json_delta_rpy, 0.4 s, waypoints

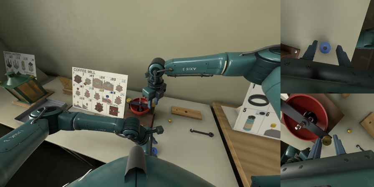R 449 -80 186, 0 -1 -100, 57 -82 0, 33. L 277 -78 50, -9 -49 -86, -98 18 0, 53. Base. Head -2 41. Camera 113 -3 558, 75 -2 -66, -3 -100 0

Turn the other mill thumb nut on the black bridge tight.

{"right": {"position": {"x": -2.7, "y": 0.2, "z": 0.1}, "rotation": {"roll": 0.0, "pitch": 0.0, "yaw": 43.2}}, "left": {"position": {"x": 0.1, "y": 0.1, "z": 0.0}}, "base": {"forward": 0.0, "left": -0.1, "turn_left": 0.0}}
